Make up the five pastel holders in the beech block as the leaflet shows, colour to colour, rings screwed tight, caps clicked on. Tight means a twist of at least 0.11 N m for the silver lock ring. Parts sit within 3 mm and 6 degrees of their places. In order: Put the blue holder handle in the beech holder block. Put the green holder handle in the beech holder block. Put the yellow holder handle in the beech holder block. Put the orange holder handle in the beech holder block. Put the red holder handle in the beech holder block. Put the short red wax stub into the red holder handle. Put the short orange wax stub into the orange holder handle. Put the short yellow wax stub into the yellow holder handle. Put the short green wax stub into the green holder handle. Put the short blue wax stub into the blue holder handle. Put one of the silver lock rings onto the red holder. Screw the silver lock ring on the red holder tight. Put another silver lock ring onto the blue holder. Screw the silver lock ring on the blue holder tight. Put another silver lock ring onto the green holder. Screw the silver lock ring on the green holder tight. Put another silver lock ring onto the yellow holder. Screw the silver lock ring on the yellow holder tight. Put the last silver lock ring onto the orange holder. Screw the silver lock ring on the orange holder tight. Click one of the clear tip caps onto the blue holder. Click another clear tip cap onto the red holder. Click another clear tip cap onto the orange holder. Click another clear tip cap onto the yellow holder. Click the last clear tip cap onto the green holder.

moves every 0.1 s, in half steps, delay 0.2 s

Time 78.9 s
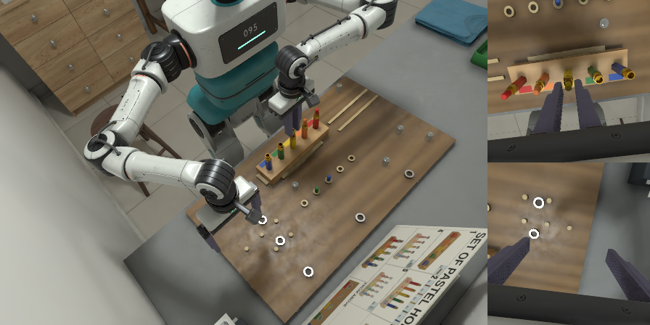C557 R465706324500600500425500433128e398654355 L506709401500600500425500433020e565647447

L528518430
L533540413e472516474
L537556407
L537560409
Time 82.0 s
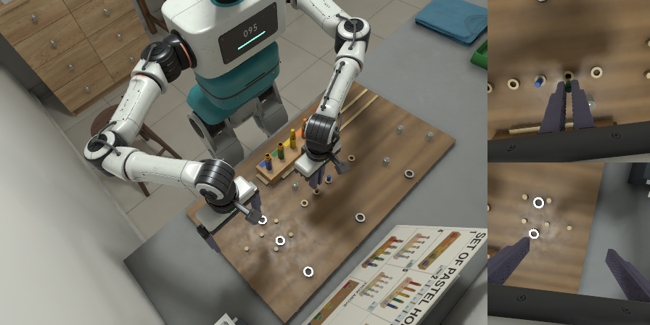C557 R465706324500600500425500433128e398654355 L519728367500600500425500433010e549657436

L436428573
L437438571
L448456558
L463474541
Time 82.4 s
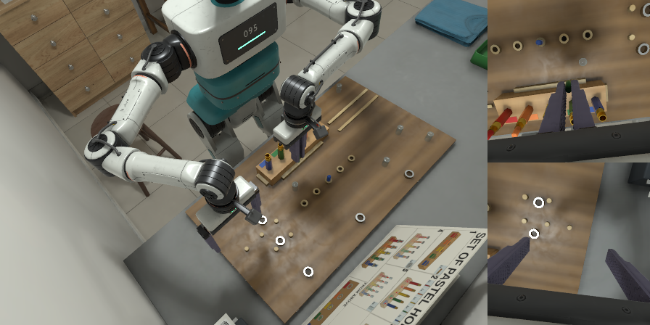C557 R465706324500600500425500433128e398654355 L504709383501600499425500433010e555646439

L478492524
L489502511
L494506504
L498508502
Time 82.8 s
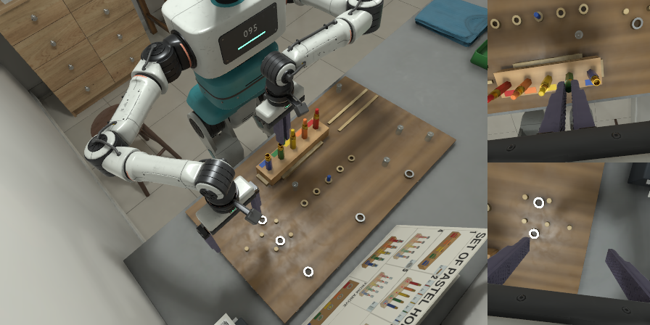C557 R465706324500600500425500433128e398654355 L498704391500600500425500433010e554644440

hold
L500504500
L500502500
hold
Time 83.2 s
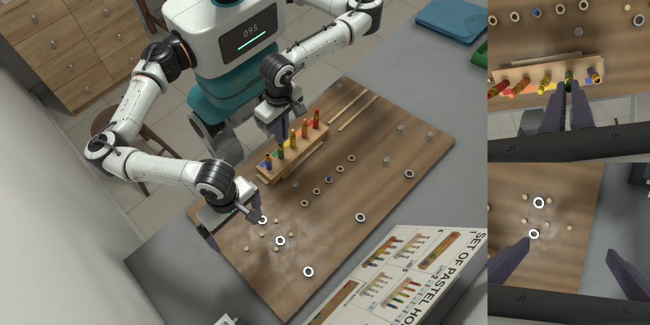C557 R465706324500600500425500433128e398654355 L497706391500600500425500433010e554645439

hold
L500502502
L496504504
L494506504
L494508504
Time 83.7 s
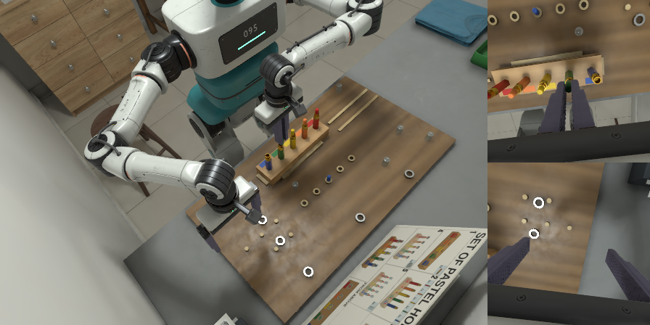C557 R465706324500600500425500433128e398654355 L497706392500600500425500433010e554645439

L494510504
L496510504
L498510502
L500510500
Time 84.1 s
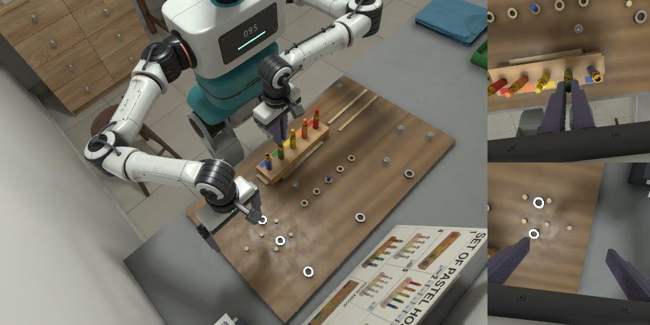C557 R465706324500600500425500433128e398654355 L496708393500600500425500433010e554646439

L500512500
L500512500
L502512500
L502512500
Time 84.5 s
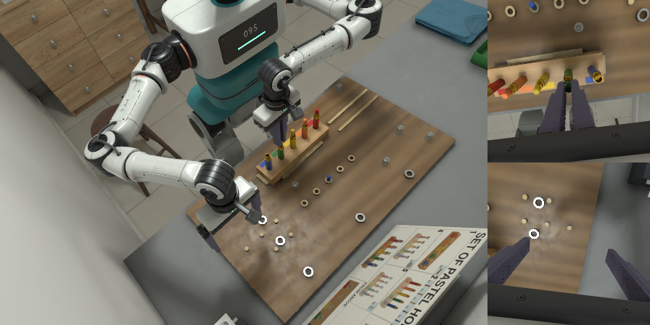C557 R465706324500600500425500433128e398654355 L496710393500600500425500433010e554647439

L500508500
hold
hold
L500500500500500502510
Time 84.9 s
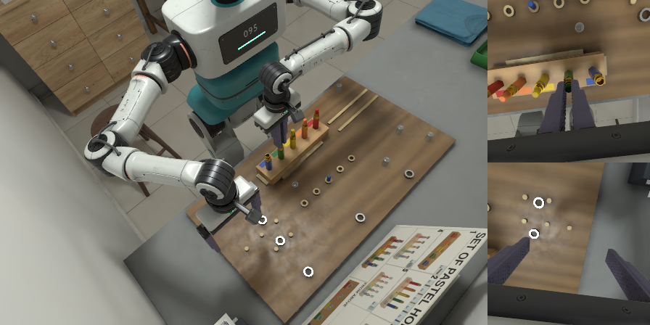C557 R465706324500600500425500433128e398654355 L496712393500600500425500433010e555649439

hold
L500500500500500500500
hold
hold
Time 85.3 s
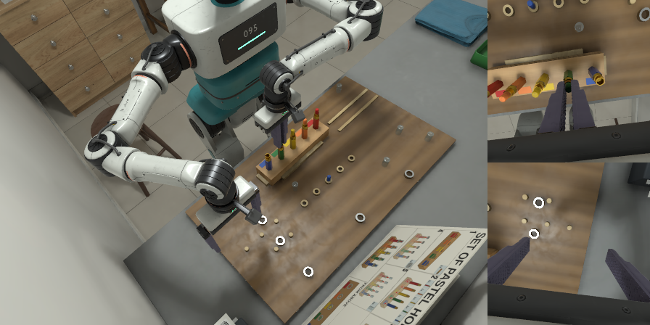C557 R465706324500600500425500433128e398654355 L496712393499600500425500433020e555649439

hold
L500492500
L502474498
L513470493
L531480484
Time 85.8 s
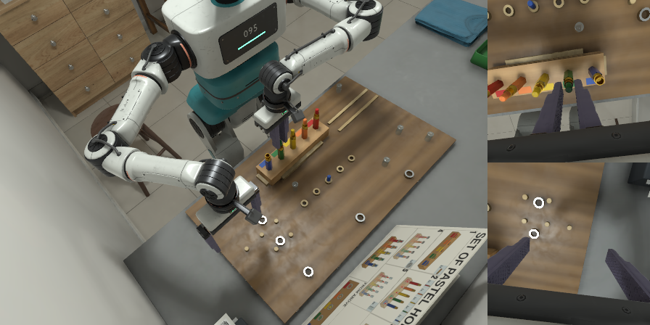C557 R465706324500600500425500433128e398654355 L496712393500600500425500433020e555648439

L554502472500500500504
L575528460e523512514
L585550455e523520514
L587558453
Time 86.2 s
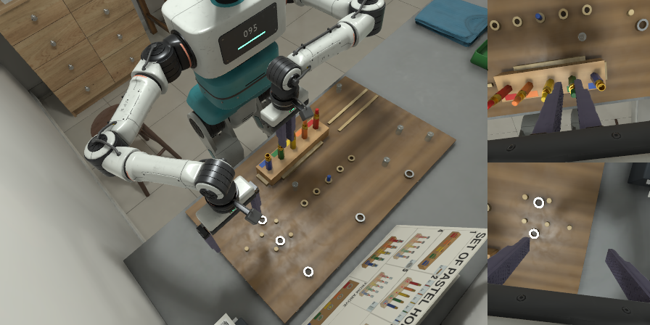C557 R465706324500600500425500433128e398654355 L502708389500600500425500433020e557647441

L585560455
L577560458
L562554467
L540542477
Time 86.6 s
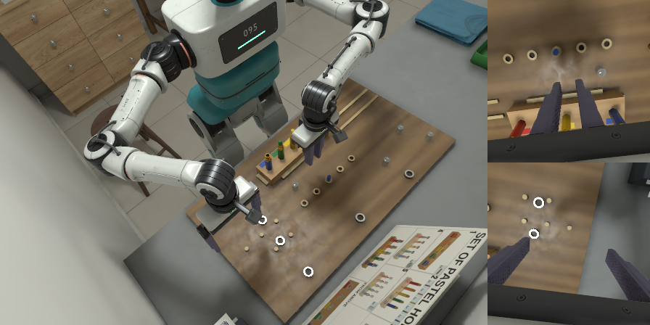C557 R465706324500600500425500433128e397654355 L521720379499600501425500433024e560653443

L523528486
L509518493
L504510498
hold
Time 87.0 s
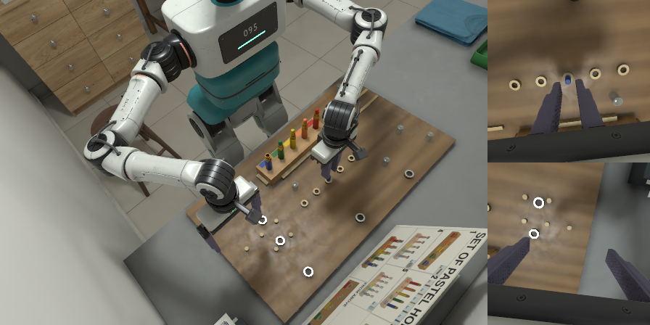C557 R465706324500600500425500433128e397654355 L531729374499600501425500433024e560659443

hold
hold
L498516502
L496532504
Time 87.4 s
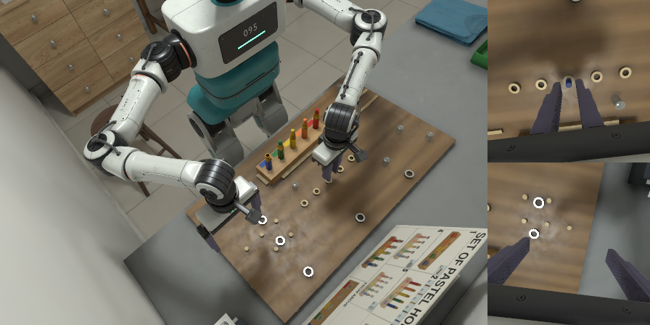C557 R465706324500600500425500433128e397654355 L531731373500600500425500433024e560659443

L498532502
L500522500500500500484
L500510500
hold
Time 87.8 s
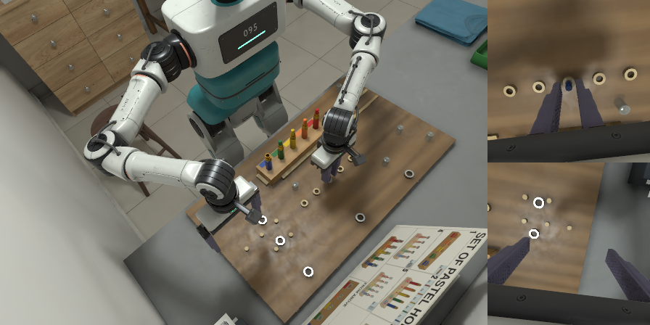C557 R465706324500600500425500433128e398654355 L531736374500600500425500433024e560662443

hold
hold
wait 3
L498482500
L494460500e502472500
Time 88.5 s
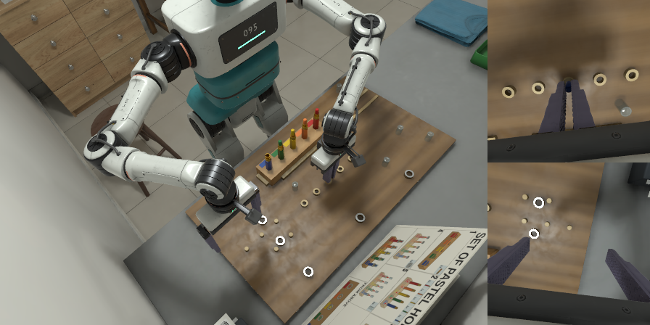C557 R465706324500600500425500433128e398654355 L531737374500600500425500433010e560663443

L472440504
L445428510
L421426514
L409432517500500500500
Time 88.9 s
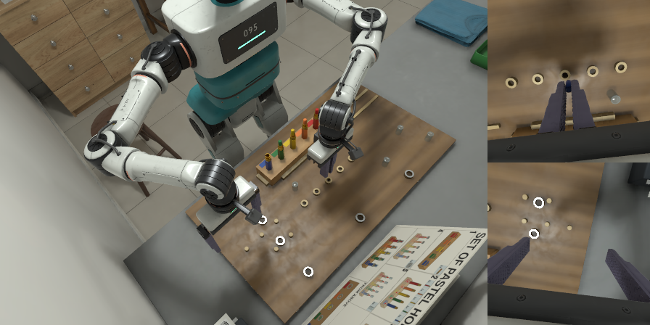C557 R465706324500600500425500433128e398654355 L525725375500600500425500433010e559656442

L403438518
L401442518e454464474
L405448518e452466476
L413456517e454474480
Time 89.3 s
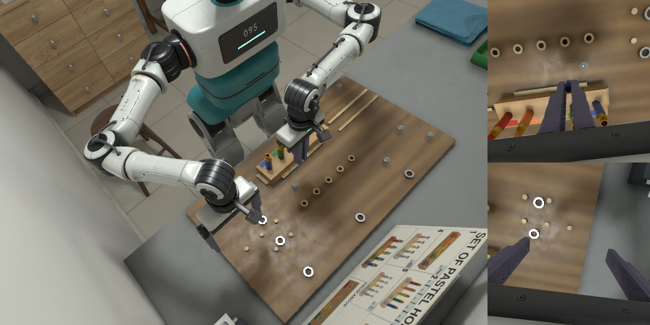C557 R465706324500600500425500433128e398654355 L504711379500600500426500433010e551648437

L433472513e461484483
L452484508e473490490
L472498504
L488506503
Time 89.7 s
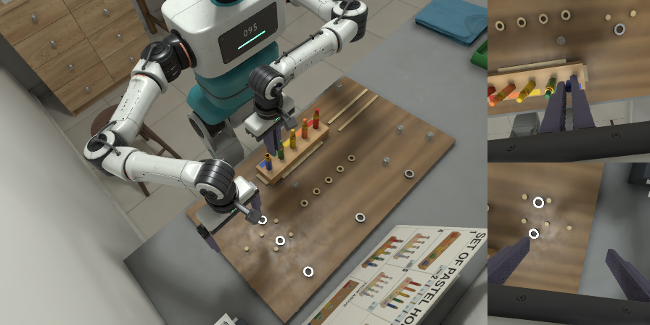C557 R464706324500600500425500433128e398654355 L490704382500600500426500433010e544644434

L496508500
L498506500
L500506500
hold
